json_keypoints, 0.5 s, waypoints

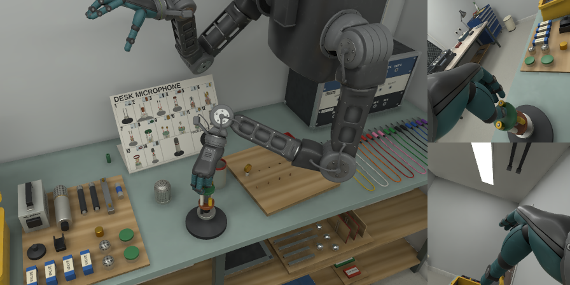R 583 -63 629, 76 30 -57, 61 -7 79, 96, tips 15 -12 123, 21 106 124, 4 106 125, -13 107 122. L 413 122 186, 1 0 -100, -73 -68 -1, 17, tips 14 -30 124, 24 -63 125, 6 -62 124, -10 -42 59. Base. Camera 734 885 1009, -33 -71 -62, -91 41 2
{"right": {"points": [491.0, -99.3, 697.6, 547.0, -58.8, 583.7, 618.2, -66.7, 674.9], "thumb": [15.0, -12.1, 123.1], "index": [21.1, 105.7, 124.2], "middle": [4.0, 106.3, 125.3], "ring": [-12.5, 106.7, 121.6]}, "left": {"points": [411.2, 122.2, 305.7, 399.2, 109.7, 185.5, 426.0, 134.8, 185.8], "thumb": [14.2, -30.5, 123.8], "index": [24.3, -62.9, 125.3], "middle": [6.0, -61.6, 124.4], "ring": [-9.9, -41.7, 58.6]}, "base": [0.0, 0.0, 0.000]}

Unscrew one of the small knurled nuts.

{"right": {"points": [490.9, -98.8, 697.6, 547.0, -58.3, 583.6, 618.2, -66.3, 674.9], "thumb": [14.9, -12.0, 123.1]}, "left": {"points": [411.5, 122.8, 306.1, 395.2, 130.0, 186.0, 430.0, 116.6, 186.2], "thumb": [15.2, -30.4, 124.3], "index": [24.2, -62.7, 125.3], "middle": [6.0, -62.6, 125.5], "ring": [-9.9, -40.4, 65.5]}, "base": [-0.2, -0.1, 0.000]}
